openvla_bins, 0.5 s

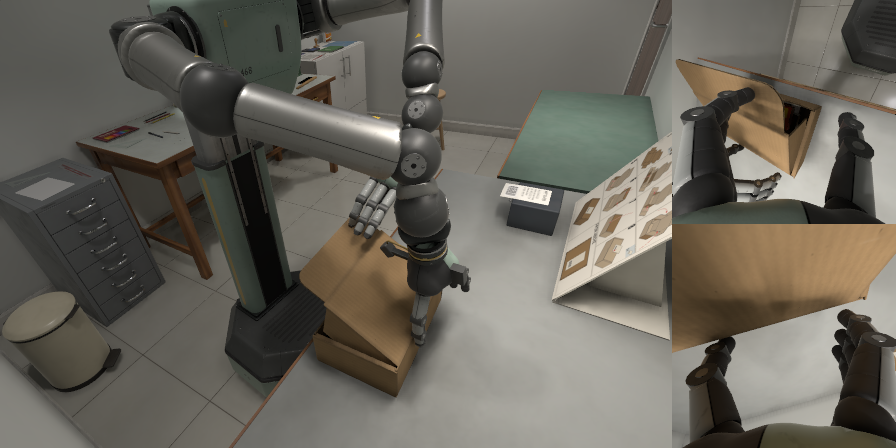R 184 152 657, 27 74 62, 59 -64 50, 118, tips 0 -69 145, 23 67 147, 0 67 146, -23 67 146. L 70 -3 749, -40 88 25, 35 -11 93, 126, tips 0 76 145, 23 -41 147, 0 -70 149, -23 -84 142. Base. Camera 1388, -9 -81 -58

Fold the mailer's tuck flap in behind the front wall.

121 126 134 120 110 112 241 128 128 128 128 128 128 128 128 128 128 128 128 117 163 164 112 158 91 255 128 128 128 128 132 127 128 128 128 128 128 128 128 128 128
